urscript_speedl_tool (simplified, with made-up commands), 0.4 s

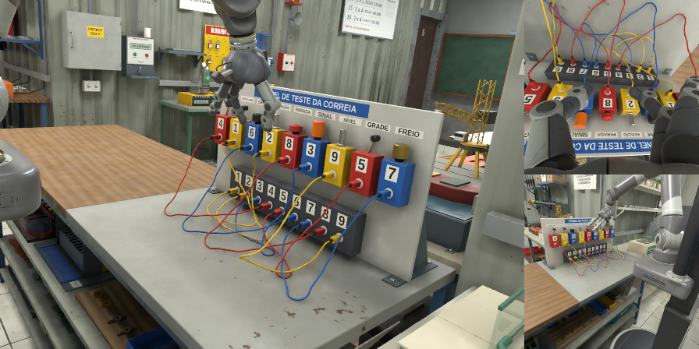R -8 145 1023, 20 94 29, -73 -6 69, 61, tips 0 -43 175, 30 120 161, 0 41 178, -30 123 158. Base. Camera 467, 2 27 96, 100 -9 0

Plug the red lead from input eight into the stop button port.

speedl(in_tool([0.089, 0.028, -0.046, 0.13, -0.02, 0.00]), a=5)
rq_move(152)
set_thumb([0.000, 0.000, 0.000])
set_index([0.000, 0.004, -0.001])
set_middle([0.000, 0.000, 0.000])
set_ring([0.000, 0.000, 0.000])
set_base([0.000, 0.000, 0.000])
